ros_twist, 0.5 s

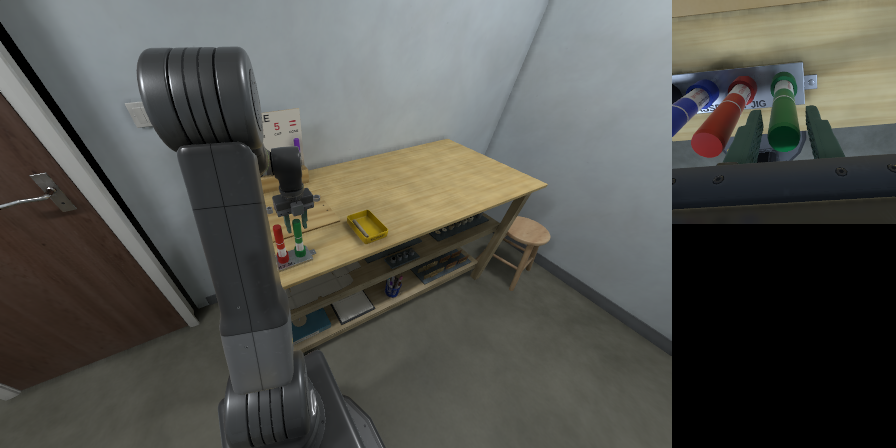R 487 -197 958, 1 0 -100, -2 -100 0, 41. Base. Camera -93 -40 1471, 68 -35 -65, -46 -89 0

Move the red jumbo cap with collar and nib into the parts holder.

twist: {linear: {x: -0.003, y: 0.001, z: 0.084}, angular: {x: 0.00, y: 0.00, z: 0.00}}
gripper: {position: 0.041}
cmd_vel: {linear: {x: 0.000, y: 0.000}, angular: {z: 0.000}}
